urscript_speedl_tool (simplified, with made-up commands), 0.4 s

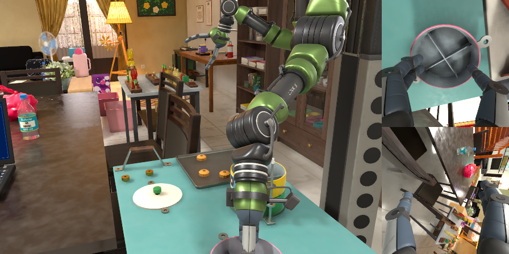R 29 142 1485, -79 59 15, -58 -80 11, 126, tips 0 -75 146, 12 74 147, -12 74 147. L 97 422 511, 0 100 1, -18 1 -98, 84, tips 0 51 146, 12 -50 147, -12 -49 147. Base. Camera 1288, -1 31 95, 100 3 0

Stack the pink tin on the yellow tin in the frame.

right: speedl(in_tool([0.000, 0.000, 0.000, 0.00, 0.00, 0.00]), a=5)
right: rq_move(0)
right: set_thumb([0.000, 0.000, 0.000])
right: set_index([0.000, 0.000, 0.000])
right: set_middle([0.000, 0.000, 0.000])
left: speedl(in_tool([-0.002, -0.001, 0.056, 0.00, 0.00, 0.00]), a=5)
left: rq_move(85)
left: set_thumb([0.000, 0.000, 0.000])
left: set_index([0.000, 0.000, 0.000])
left: set_middle([0.000, 0.000, 0.000])
set_base([0.000, 0.000, 0.000])
